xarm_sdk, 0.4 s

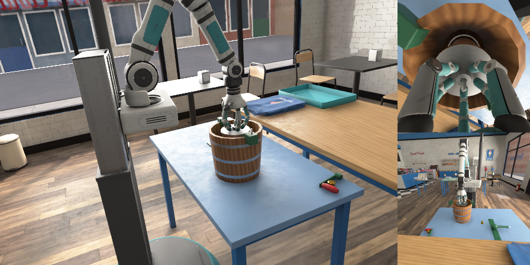R 430 32 949, -1 -1 -100, -1 100 -1, 42, tips 0 -30 146, 27 -9 146, 17 23 147, -16 23 146, -27 -9 146. Base. Camera 38 -1109 1412, 18 91 -37, 97 -23 -10
arm.set_servo_cartesian([429.6, 32.5, 949.0, -179.7, -0.5, -179.2])
arm.set_gripper_position(224)
arm.move_thumb(0.0, -29.6, 146.2)
arm.move_index(27.3, -8.8, 146.5)
arm.move_middle(17.1, 23.5, 146.5)
arm.move_ring(-16.1, 22.9, 145.8)
arm.move_little(-27.4, -8.7, 146.2)
base.move(0.0, 0.0, 0.0)

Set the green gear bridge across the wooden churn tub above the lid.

arm.set_servo_cartesian([430.0, 33.4, 972.4, -179.7, -0.5, -179.2])
arm.set_gripper_position(261)
arm.move_thumb(0.0, -33.0, 146.2)
arm.move_index(31.5, -10.5, 146.5)
arm.move_middle(19.5, 27.3, 146.5)
arm.move_ring(-19.6, 26.9, 146.0)
arm.move_little(-32.3, -10.4, 146.2)
base.move(0.0, -0.1, 0.0)
